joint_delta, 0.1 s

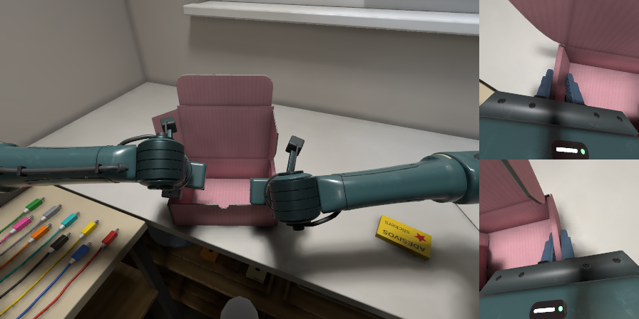R joints 82 31 -99 124 -149 89 -81, 471 -76 36, 72 -1 -69, -2 -100 -1, 9. L joints 84 38 -93 122 43 -89 81, 485 128 50, 62 10 -77, -2 -99 -14, 25. Torso joints 244. Base. Head 0 40. Camera 113 0 421, 77 0 -64, 0 -100 0

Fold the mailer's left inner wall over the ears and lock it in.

R496501491503476497508491 L497498494495493495504475 B500500500
